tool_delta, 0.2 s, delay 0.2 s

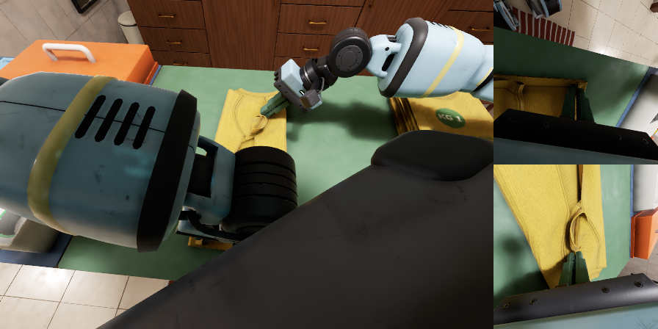R 50 365 388, -66 75 6, -74 -67 7, 3. L -74 368 87, -42 91 4, -90 -42 8, 5. Base. Head -30 58. Camera 394, 0 85 53, 100 0 0

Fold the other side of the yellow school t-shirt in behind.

R500508507500500500498 L500500500500500500502 B500500500 E501500
